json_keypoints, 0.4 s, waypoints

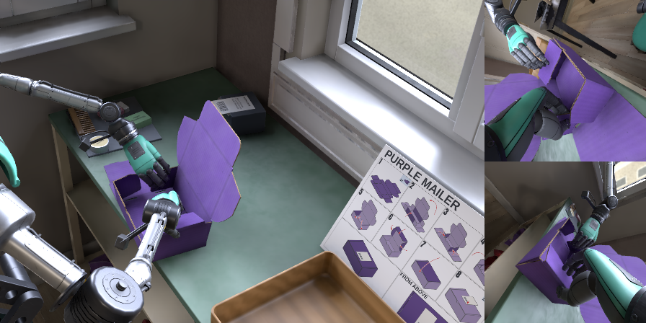R 461 -98 81, 44 4 -90, 8 99 8, 32, tips 14 27 124, 20 77 126, 4 71 125, -12 69 121, -27 71 109. L 523 105 42, 46 -8 -89, 14 99 -1, 0, tips 12 -40 122, 19 -53 125, 4 -51 124, -13 -50 122, -27 -50 109. Base. Camera -32 -1058 1141, 45 64 -62, 83 -55 5
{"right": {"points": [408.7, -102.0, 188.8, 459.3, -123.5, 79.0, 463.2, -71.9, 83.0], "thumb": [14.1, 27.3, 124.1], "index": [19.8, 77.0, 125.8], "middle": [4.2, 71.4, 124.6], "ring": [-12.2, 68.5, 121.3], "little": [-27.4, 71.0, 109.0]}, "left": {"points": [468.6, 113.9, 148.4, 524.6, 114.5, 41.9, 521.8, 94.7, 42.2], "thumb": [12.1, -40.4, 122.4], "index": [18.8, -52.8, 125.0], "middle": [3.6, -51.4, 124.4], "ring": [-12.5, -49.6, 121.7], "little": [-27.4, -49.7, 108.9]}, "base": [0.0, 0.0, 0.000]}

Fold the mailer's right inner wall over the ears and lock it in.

{"right": {"points": [410.1, -101.2, 185.3, 460.1, -116.2, 75.7, 462.9, -79.9, 78.1], "thumb": [15.1, 32.8, 122.6], "index": [20.7, 68.6, 124.7], "middle": [4.2, 72.0, 124.5], "ring": [-12.4, 69.1, 120.9]}, "left": {"points": [468.0, 117.0, 129.4, 521.4, 118.9, 21.5, 518.6, 99.1, 21.6], "thumb": [19.1, -66.3, 110.7], "index": [19.9, -36.2, 118.5], "middle": [4.9, -44.4, 121.4], "ring": [-11.9, -45.4, 119.7], "little": [-27.1, -49.2, 108.7]}, "base": [-0.1, 0.2, 0.000]}
